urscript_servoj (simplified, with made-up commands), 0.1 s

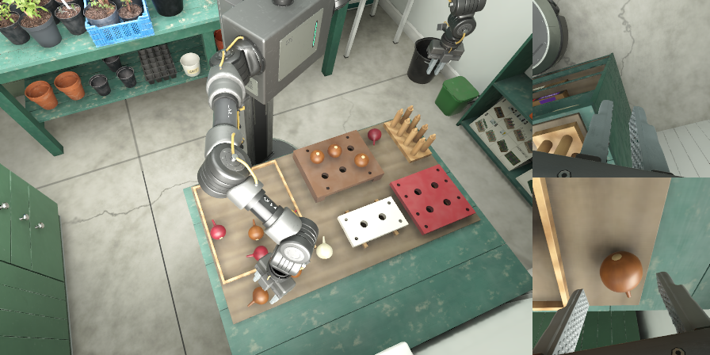R joints 106 49 -132 68 -75 3 -152, 534 -618 88, -6 -34 -94, 99 -17 -1, 69. L joints 124 53 -129 107 -73 16 84, 484 420 168, 0 0 -100, 83 56 0, 19. Torso joints 779. Base. Camera 645 -736 1068, -32 35 -88, 74 67 0
right: servoj([1.8423, 0.8590, -2.2999, 1.1950, -1.3147, 0.0441, -2.6610])
right: rq_move(95)
left: servoj([2.1572, 0.9208, -2.2503, 1.8675, -1.2824, 0.2708, 1.4589])
left: rq_move(212)
set_torso([0.779])
set_base([0.000, 0.000, 0.0000])

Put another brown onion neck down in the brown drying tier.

right: servoj([1.8333, 0.8593, -2.3006, 1.1923, -1.3054, 0.0408, -2.6615])
set_base([0.000, 0.000, 0.0006])
